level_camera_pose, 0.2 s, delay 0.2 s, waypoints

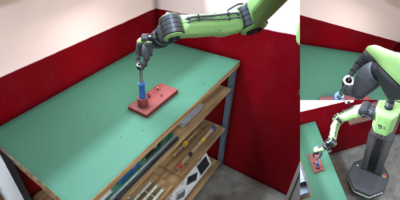R -59 471 889, -27 96 3, -40 -14 91, 9, tips 15 31 124, 15 66 125, 7 44 63, -10 42 56. Base. Camera 680, -3 58 81, 100 5 0
R485618472473596503460486591009t500500500i500500500m500500500r500500500 B500500500

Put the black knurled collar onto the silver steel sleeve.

R485619473472596503460486591000t502513497i502488497r500499502
